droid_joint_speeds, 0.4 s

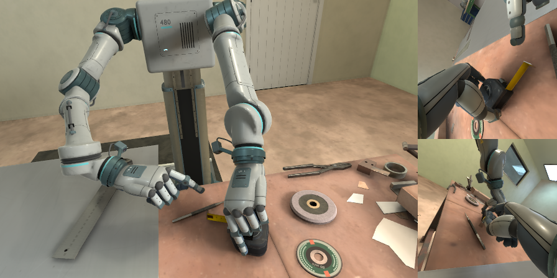R joints 56 27 124 52 -42 -61 -57, 675 -52 43, 12 49 -87, 37 79 49, 0, tips 33 78 94, 29 110 116, 5 29 74, -8 26 69, -19 29 64. L joints 100 -19 -20 45 -125 19 106, 774 85 29, 25 24 -94, -82 57 -7, 39, tips 14 -5 123, 15 -86 123, 7 -32 75, -8 -28 68, -17 -30 59. Torso joints 710. Camera 1092 -13 442, -86 9 -51, 13 99 -6

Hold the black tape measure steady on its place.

[0.00, -0.01, 0.00, -0.02, 0.00, -0.01, -0.01, 1.00, 0.000, 0.000, 0.000, 0.000, 0.000, 0.000, 0.000, 0.000, 0.000, 0.000, 0.000, 0.000, 0.000, 0.000, 0.000, 0.50, 0.47, 1.08, 0.72, -0.02, -0.24, -1.23, 0.74, 0.000, 0.000, 0.000, 0.000, 0.000, 0.000, 0.000, 0.000, -0.003, 0.000, 0.000, -0.002, -0.001, -0.001, -0.002, 0.000]
